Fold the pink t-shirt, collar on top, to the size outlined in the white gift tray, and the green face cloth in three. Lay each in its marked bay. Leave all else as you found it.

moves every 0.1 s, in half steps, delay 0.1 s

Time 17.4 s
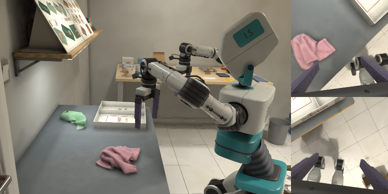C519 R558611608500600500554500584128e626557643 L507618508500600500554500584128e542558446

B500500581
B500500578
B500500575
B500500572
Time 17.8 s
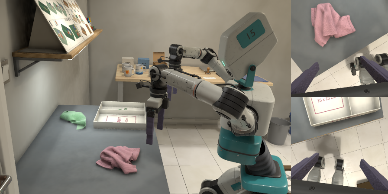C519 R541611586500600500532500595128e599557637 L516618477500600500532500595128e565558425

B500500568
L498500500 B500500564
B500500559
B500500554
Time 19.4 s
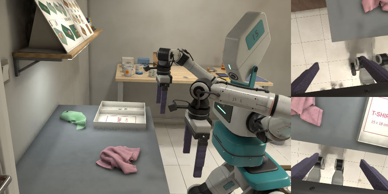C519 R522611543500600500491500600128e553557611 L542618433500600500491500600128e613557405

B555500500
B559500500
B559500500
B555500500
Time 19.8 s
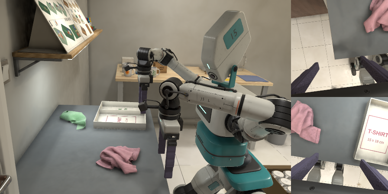C519 R497611541500600500491500600128e530557609 L518618431500600500491500600128e590557403

B547500500
B535500500
B522500500
hold
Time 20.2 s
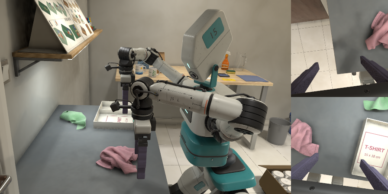C519 R478612539500600500491500600128e509557607 L499618429500600500491500600128e569557401

hold
R502498500
hold
hold
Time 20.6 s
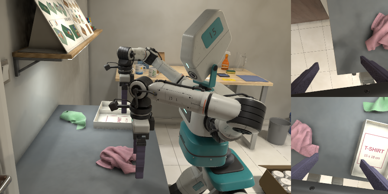C519 R478611539500600500491500600128e507557607 L498618429500600500491500600128e568557401

hold
hold
R500500498
R501502494498500500500
R505504487494502499500
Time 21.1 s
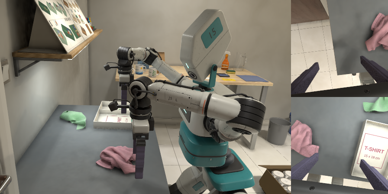C519 R478611539500600500491500600128e507557607 L498618429500600500491500600128e568557401

R509506479492504498500e502498500
R513508470488506497500e502496498
R517508461487508495500e500498498
R520508453483510494500e500500500
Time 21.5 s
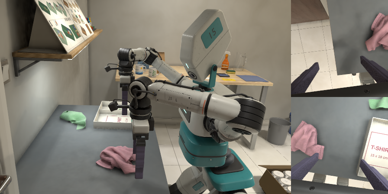C519 R480613534502600493495507600128e507557607 L498618429500600500491500600128e567557401

R527510444479512491500e500498500
R532508437476514489500e502498502
R535506432474518486500e502498500
R539504427473522484500e502500500
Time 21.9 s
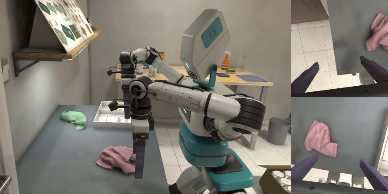C519 R486615521507597477506523597128e507557607 L498618429500600500491500600128e567557401

R542500421469524481500e502500502
R546494420468526477500e502498502
R546488420469530473500e500500502
R545482418468534466500e500500502
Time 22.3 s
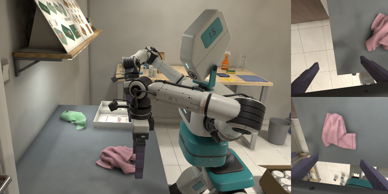C519 R496614504516588455529540587128e508556607 L498618429500600500491500600128e567557401

R543478417467538462500e502500502
R538472420468542458500e502500502
R530468427469546454500e502500502
R519464432470548450500e501500504
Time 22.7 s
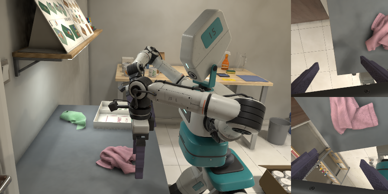C519 R505609487521569431565543563128e508556606 L498618429500600500491500600128e567557401

R507460438469554444500e501500504
R495458448471560434500e501500504
R480458459472564422500e501502506
R465458472473570410500e500506508
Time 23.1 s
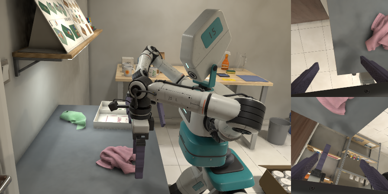C519 R506600474513544411597513521128e509555607 L498618429500600500491500600128e567557401

R454462488475570400500
R451468501474566394500
R448476511475562392500
R447480517473560392500
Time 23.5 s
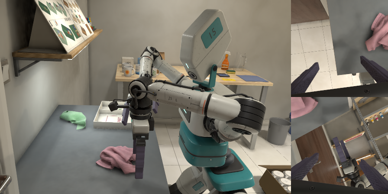C519 R496593472490526404577441477128e509556609 L498618429500600500491500600128e567557401

R440484524471560389500e499510512
R430492532469564389500e500506510
R422498538468566395500e498508508
R419514544473566408500e495512503
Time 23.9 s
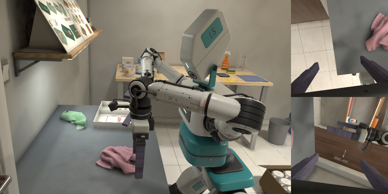C519 R482590478466524409494403477128e508559612 L498618429500600500491500600128e567557401

R419526550482566422500e493510496
R428540556494562435500e492506490
R444550561504556446500e491504486
R462558563513550452500e489504483
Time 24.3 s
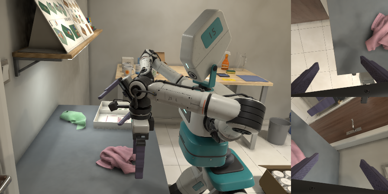C519 R465597489444542429437422504128e507561612 L498618429500600500491500600128e567557401

R482562564520544455500e490502479
R503562562525536459500e491502477
R522558560527528459500e491502477
R537552557529522459500e491502477
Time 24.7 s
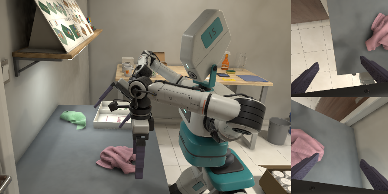C519 R463610503444570455418445516128e505562609 L498618429500600500491500600128e567557401

R550544552529516459500e493502478
R557534547527510461500e494502480
R562524544527504463500e494502482
R563516540524502464500e494502482
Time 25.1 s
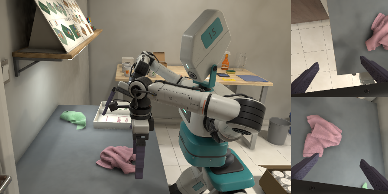C519 R474619514465591477407468516128e503563605 L498618429500600500491500600128e567557401

R560510534521500468500e493502484
R555504529519498471500
R550498525516496475500
R544496522513496478500
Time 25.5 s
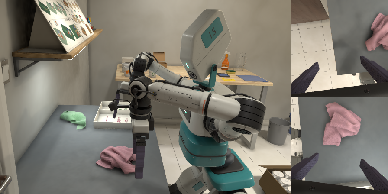C519 R487620522487599492401488511128e502563602 L498618429500600500491500600128e567557401

R537496518510496484500
R526496514509498488500
R516496510506498491500
R509498504503498495500
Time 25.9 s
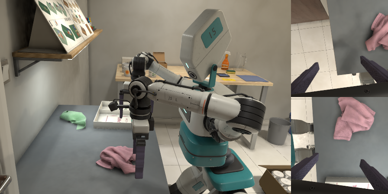C519 R494619525498600499400499508128e502563600 L498618429500600500491500600128e567557401

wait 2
R500500500
hold
L500498498
L501496494502500502500
L505494489503498503500
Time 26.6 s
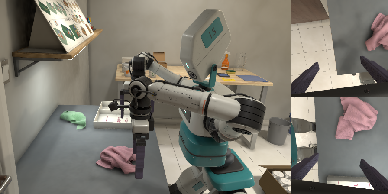C519 R494619526500600500400500508128e502563600 L498618429500600500491500600128e568557401

L505492485503498503500e517504496
L506490483503498503500e521502496
L506488481505498505500e524508493
L509488477507496506500e527514488
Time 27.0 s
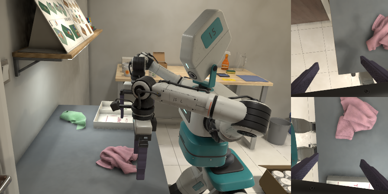C519 R494619526500600500400500508128e502563600 L499616426498600503490497599128e571558400

L512488474507496506500e530516486
L512488474509498506500e532518486
L514490474510500508500e534524487
L513492476510500508500e534528487
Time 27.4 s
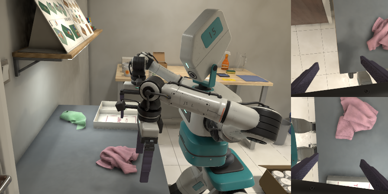C519 R494619526500600500400500508128e502563600 L502613421492599509488491599128e578562397

L513492478512500509500e532532486
L513492480514502509500e530534486
L512496484514504509500e526540485
L509498488516506510500e522546484
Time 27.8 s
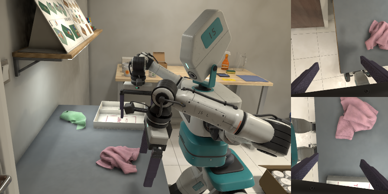C519 R494619526500600500400500508128e502563600 L505611416485597518490480597128e585570394

L506500493516508512500e518550485
L502500498516512512500e509548488
L499500504516514512500e503550488
L495500511517516514500
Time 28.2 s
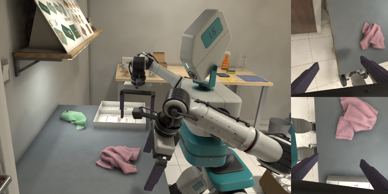C519 R494619526500600500400500508128e502563600 L506611415478592531498467595128e589581391

L492500519515520514500
L487498524513524513500e479544493
L483494529513524515500e471542492
L482490537513526517500e464544496
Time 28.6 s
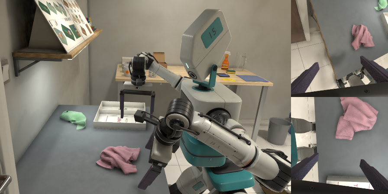C519 R494619526500600500400500508128e502563600 L504611418474585546516457589128e586591388

Re500498500 L481496541510530512500e455536498
L480508545507532508500e447530499
L478514553503536505500e436522502
L478522555500538502500e431514505
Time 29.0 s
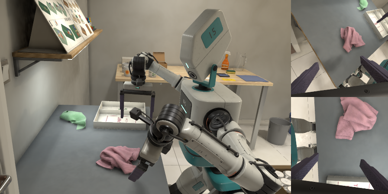C519 R495619526500600500400500508128e502563600 L500610427478579557539453580128e577599388

L478530553496540501500e430504509
L477542550492546500500e427504515
L475550550489550502500e426496519
L460540553489554512500e423488524
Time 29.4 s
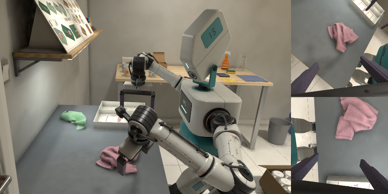C519 R494619526500600500400500508128e502563600 L495617438496581559562456565128e561601390

Re500500498 L444524557491558523500e417478533
L436512560490560526500e415468543
L439506556486558528500e420458546
L444504549482554527500e437450545
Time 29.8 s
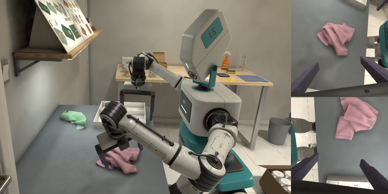C519 R494619526500600500400500508128e502563599 L484623450510586551589470534128e543597397

L448500542480552524500e447448548
L452496532479548522500e452448549
L456492525479544522500e461448547
L460490516477540520500e472448545
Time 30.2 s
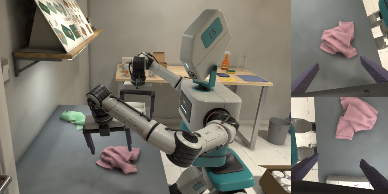C519 R494619526500600500400500508128e502563600 L472623459511594533599489498128e529586408

L465488511478536518500e478450542
L468486507479532514500e483456539
L472484504481526512500e486460536
L475484501483522511500e491464531
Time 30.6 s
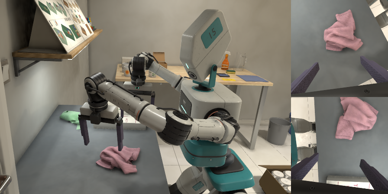C519 R494619526500600500400500508128e502563600 L464621462506599515596498471128e523575418

L480484498486518509500e494472525
L484486499488514508500e498476520
L490492498491510504500e497484516
L494494499493506503500e498490510
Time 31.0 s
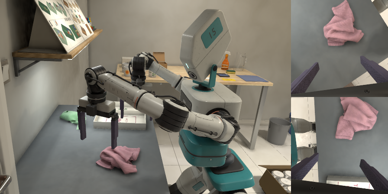C519 R494619526500600500400500508128e502563600 L459618462501600503591500458128e522568424

L496498499
hold
hold
R500502498500500500460 L500502502500500500460
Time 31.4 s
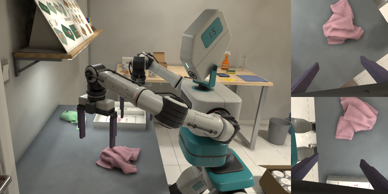C519 R494619526500600500400500508128e502563600 L458617461500600500590500456128e522567425

R501504494500500500460 L501504504500500500460
R500506490500500500460 L500508510500500500460
R501510484 L499512514
R502514480 L498516518500500500460
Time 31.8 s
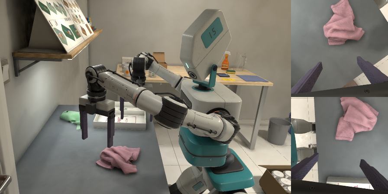C519 R495620524500600500400500508125e501563599 L458618463500600500590500456096e521567425

R501518476500498500460 L498520520500500500462
R503522470500498500460 L497526524
R503528466500498500462 L496532528
R503532466 L497536530
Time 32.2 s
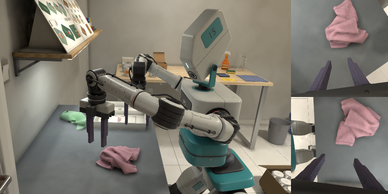C519 R495625518500600500400500507088e500565594 L458623468500600499590500456050e519569427

R503534468 L497538530502502500500
R502536472498498500500 L498540526e492510507
R501538476 L499542522
R502540482500498500500 L500542518
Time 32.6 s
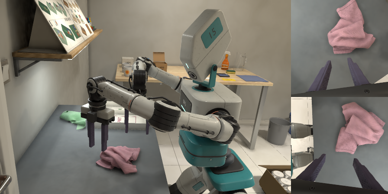C519 R496632512500600500400500505074e498568587 L457632474500600500589500455050e517572428

R503540486500498500500 L501544515
R500542490 L499544512
R499542494e495514495 L500544510
R499542496 L500544508
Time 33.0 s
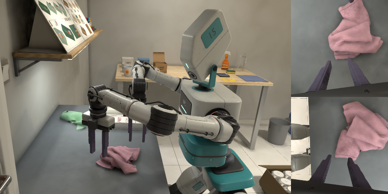C519 R496641509500600500400500504050e496572584 L457641477500600500589500455050e515576429

R501540496 L501540504
R500536498 L503536505
R500530498 L502530502e498506500
R500524498 L502526502
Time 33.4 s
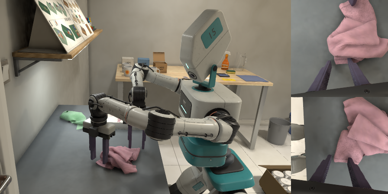C519 R496650508500600500400500504050e495576583 L457650478500600500589500455050e514580429

R500518500 L502518502
R500514500 L502514500
R500512502 L500508498
hold
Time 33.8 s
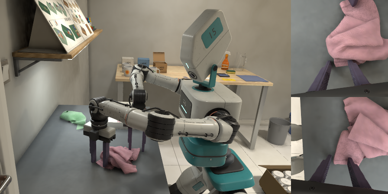C519 R496652508499600500400499504050e495577583 L458653479499600500589501455050e514581428

hold
R500508500500500498497 L500506498500500500497
R500504502 L500504498
hold
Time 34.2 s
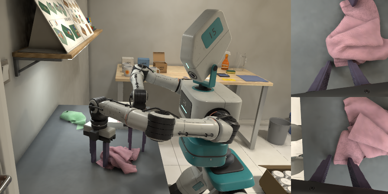C519 R496652508499600499400499504050e495577583 L458653478499600500589501455049e514581428

hold
R502504500503500497497
L498504500500500500497
R502506500500500498497
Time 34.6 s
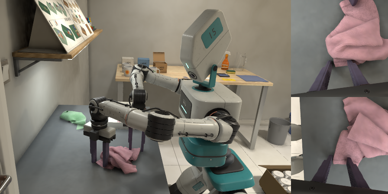C519 R496652508499600500400499504045e495577583 L458653478500600500589500455044e514581428

L498504500500500500497
R504504501500500498497
L498504500500500500497
R502504500501498496497
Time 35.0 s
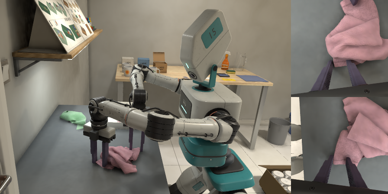C519 R496652508499600500400499505039e495577583 L458653478501600500589499455039e514581429

R502504500 L498504502500502502497
R502504500500500498497
L498504502502500500497
R502504500500500498497
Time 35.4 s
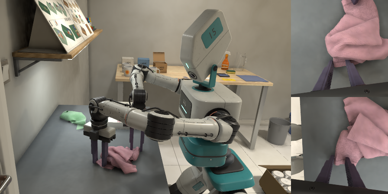C519 R496652508499600500400499504034e495577583 L458653478500600499589499455034e514581429

L498504500502500502497
R502504500500500498497
L498504502500500500497
R502504500500500498497 L498504502500500500500
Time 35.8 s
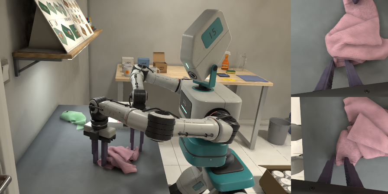C519 R496652508499600500400499505029e495577583 L458653478500600500589500455029e514581428

L498504502500500500497
R502504498500500498497
L498504500502500502497
R500504500500498498497
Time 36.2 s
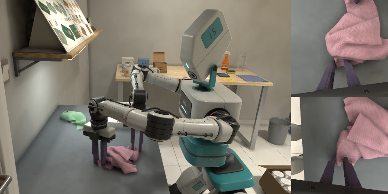C519 R496652508499600500400499505023e495577583 L458653478501600499589499455024e514581429

L498504500502500500497
R500502500500500498497 L498504502500500500500
L498504502500500500497
R502502500500500498497
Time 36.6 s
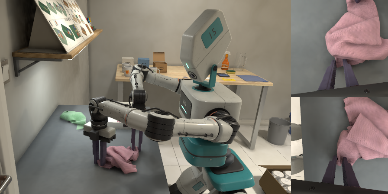C519 R496652508499600500400499504018e495577583 L458653478500600500589500455019e514581429

L498504500500500500497
R500502500500500500497
L498504500500500502497
R500502500500500500497
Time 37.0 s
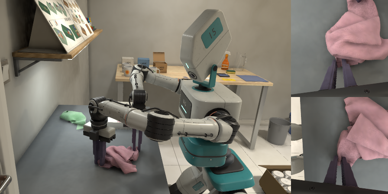C519 R496652508499600500400499504013e495578583 L458653478501600500589499455014e514581429

L498504502502500500497
R500502500500500498497
L498504500500500500497
hold
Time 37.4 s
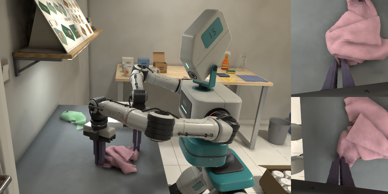C519 R496652508500600500400500504005e495578583 L458653478501600500589499455007e514581429

L498504502500500502497
hold
hold
R500502500500500500497 L498504502502502500500
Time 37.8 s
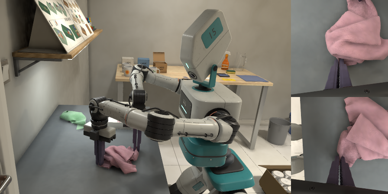C519 R496652508500600500400500504005e495578583 L458653478500600499589499455003e514581429

L498504502502502500497
hold
R500502500498500500504
L498502502500500500504
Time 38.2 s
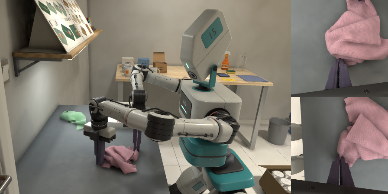C519 R496652508500600500400500504004e495578583 L458653478500600500589500454003e514581429

hold
hold
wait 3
R498498500 L498500498502498502500
R498494502 L499496496
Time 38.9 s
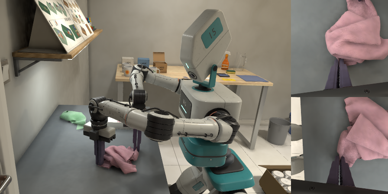C519 R496652508500600500400500504005e495578583 L458653478500600499589499455003e514581429

R497486505 L498488491
R496478507502500502500 L498480489500496502500
R494468511501498504500e507476508 L501470486500494502500
R491462512e510470512 L502464482500494502500
